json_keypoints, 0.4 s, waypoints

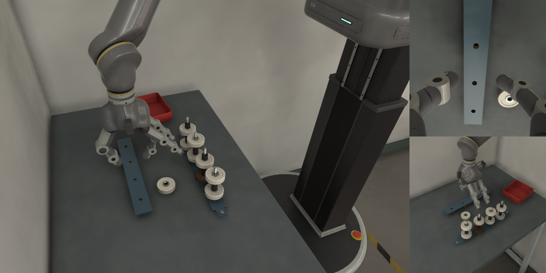R 681 27 75, 0 0 -100, -100 0 0, 50, tips 0 -38 176, 30 117 164, 0 36 178, -30 119 162. Base. Camera 725 641 629, -29 -72 -63, -94 35 2
{"arm": {"points": [680.0, 26.9, 194.8, 715.8, 26.8, 75.0, 645.4, 26.9, 74.6], "thumb": [0.0, -37.8, 175.7], "index": [30.3, 116.6, 163.6], "middle": [0.0, 35.9, 178.0], "ring": [-30.3, 119.1, 161.6]}, "base": [0.0, 0.0, 0.000]}

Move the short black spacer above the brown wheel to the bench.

{"arm": {"points": [622.4, 50.7, 266.2, 658.2, 50.6, 146.3, 586.8, 50.6, 146.2], "thumb": [0.0, -38.2, 175.6], "index": [30.3, 124.6, 157.6], "middle": [0.0, 36.3, 178.0], "ring": [-30.3, 124.7, 156.5]}, "base": [-0.1, 0.0, 0.000]}
